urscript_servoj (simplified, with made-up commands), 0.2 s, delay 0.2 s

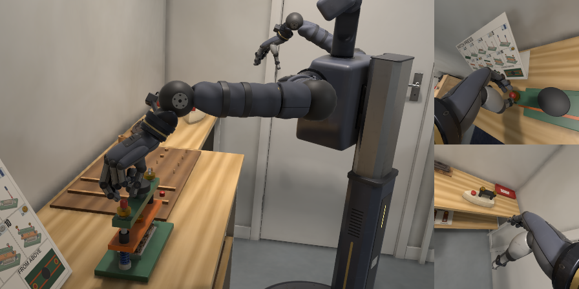R joints 90 66 -62 107 -105 88 -142, 539 -324 279, 0 0 -100, 100 1 0, 96, tips 15 -12 123, 21 106 124, 4 106 125, -13 107 122, -28 104 102. L joints 74 131 -79 76 92 -55 14, 99 837 197, 0 0 -100, -41 -91 0, 18, tips 14 -30 124, 25 -61 126, 7 -64 125, -10 -41 63, -21 -39 58. Torso joints 673. Base. Camera -587 1397 621, 59 -74 -33, -77 -64 6
right: servoj([1.5748, 1.1432, -1.0852, 1.8735, -1.8380, 1.5394, -2.4767])
right: rq_move(0)
right: set_thumb([0.015, -0.012, 0.123])
right: set_index([0.021, 0.106, 0.124])
right: set_middle([0.004, 0.106, 0.125])
right: set_ring([-0.013, 0.107, 0.122])
right: set_little([-0.028, 0.104, 0.102])
left: servoj([1.2896, 2.2918, -1.3823, 1.3274, 1.6128, -0.9617, 0.2438])
left: rq_move(207)
left: set_thumb([0.014, -0.030, 0.124])
left: set_index([0.025, -0.061, 0.126])
left: set_middle([0.007, -0.064, 0.125])
left: set_ring([-0.010, -0.041, 0.063])
left: set_little([-0.021, -0.039, 0.058])
set_torso([0.673])
set_base([0.000, 0.000, 0.0000])

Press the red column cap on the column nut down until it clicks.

right: servoj([1.5744, 1.1440, -1.0853, 1.8743, -1.8381, 1.5388, -2.4765])
left: servoj([1.2935, 2.2909, -1.3906, 1.3286, 1.6110, -0.9564, 0.2450])
left: rq_move(191)
left: set_thumb([0.015, -0.028, 0.124])
left: set_index([0.024, -0.066, 0.125])
left: set_middle([0.007, -0.066, 0.125])
left: set_ring([-0.010, -0.041, 0.065])
left: set_little([-0.021, -0.039, 0.059])
set_base([0.000, 0.000, -0.0001])
